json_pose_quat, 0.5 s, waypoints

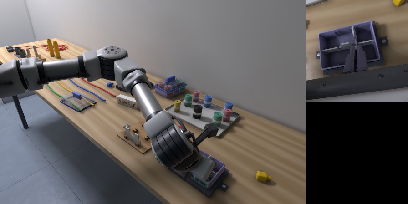R 487 -543 48, 63 -13 -77, -21 -98 0, 2. Base. Camera 67 -637 499, 74 44 -51, 52 -85 1
{"arm": {"position": [0.487, -0.543, 0.048], "rotation": [0.034, 0.934, -0.099, 0.340], "gripper": 0.002}, "base": [0.000, 0.000, 0.000]}

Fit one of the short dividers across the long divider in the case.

{"arm": {"position": [0.488, -0.543, 0.045], "rotation": [0.035, 0.934, -0.099, 0.342], "gripper": 0.014}}
